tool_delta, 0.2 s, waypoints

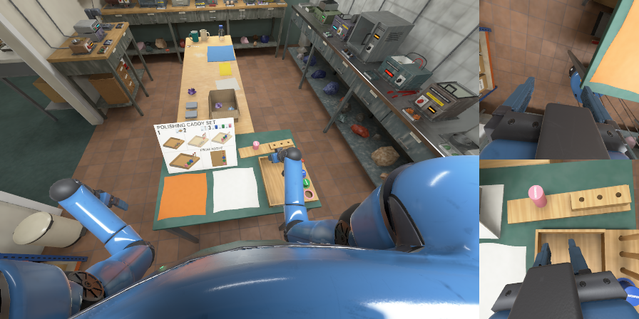R 197 768 513, -16 84 52, 95 0 31, 37. L -561 713 199, 0 100 0, 98 0 21, 94. Base. Head -12 57. Camera 869, 0 84 54, 100 0 0

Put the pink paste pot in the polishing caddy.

R543483528496500507508 L500500500 B500500500
